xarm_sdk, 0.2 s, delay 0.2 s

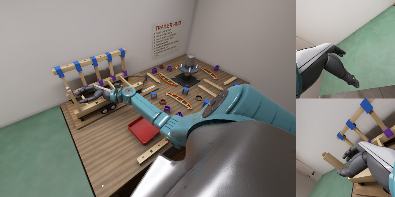R 605 -245 151, 31 95 2, 95 -31 -2, 39, tips 15 18 124, 22 72 125, 4 72 125. L 471 378 242, 0 0 -100, -100 0 0, 96, tips 15 12 123, 21 -106 124, 4 -106 125. Base. Head -54 44. Camera 98 -67 564, 42 -59 -69, -81 -58 0
right.set_servo_cartesian([604.6, -245.2, 151.5, -43.3, -88.3, -64.6])
right.set_gripper_position(349)
right.move_thumb(15.0, 17.8, 124.3)
right.move_index(21.8, 72.1, 125.4)
right.move_middle(3.7, 72.4, 125.1)
left.set_servo_cartesian([471.1, 377.7, 242.1, 180.0, 0.0, -89.9])
left.set_gripper_position(850)
left.move_thumb(15.2, 12.0, 123.1)
left.move_index(21.2, -105.7, 124.2)
left.move_middle(4.1, -106.2, 125.3)
base.move(0.0, 0.0, 0.0)
head.move(-54.4, 43.5)

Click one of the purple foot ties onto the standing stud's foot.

right.set_servo_cartesian([599.4, -262.2, 150.7, -44.1, -88.2, -63.8])
right.set_gripper_position(390)
right.move_thumb(15.0, 16.9, 124.1)
right.move_index(20.8, 76.6, 125.7)
right.move_middle(3.8, 76.2, 125.0)
left.set_servo_cartesian([471.2, 377.8, 242.0, 180.0, 0.1, -89.9])
base.move(-0.3, -0.1, 0.0)
